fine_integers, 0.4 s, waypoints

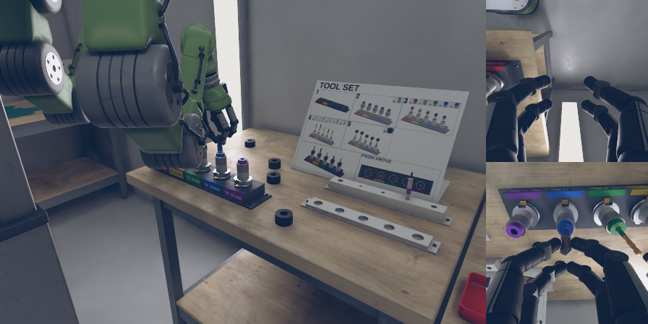R 431 20 157, 26 0 -97, 0 100 0, 11, tips 18 -14 147, 18 12 147, -18 6 146, -18 -7 146. L 360 457 160, 14 0 -99, 0 100 0, 42, tips 18 29 146, 18 -29 146, -18 -29 147, -18 29 147. Base. Camera -162 -595 425, 68 63 -38, 66 -75 -4
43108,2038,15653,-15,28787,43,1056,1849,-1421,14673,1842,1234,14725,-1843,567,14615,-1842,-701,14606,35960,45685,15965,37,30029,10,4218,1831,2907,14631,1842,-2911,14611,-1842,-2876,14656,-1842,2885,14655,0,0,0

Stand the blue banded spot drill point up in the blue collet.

43138,1984,15635,-16,28790,58,2159,1849,-2145,14675,1842,1947,14739,-1842,1381,14624,-1842,-1516,14616,35976,45609,15993,114,30009,16,4245,1831,2922,14633,1842,-2929,14609,-1842,-2907,14662,-1842,2916,14661,-50,53,0
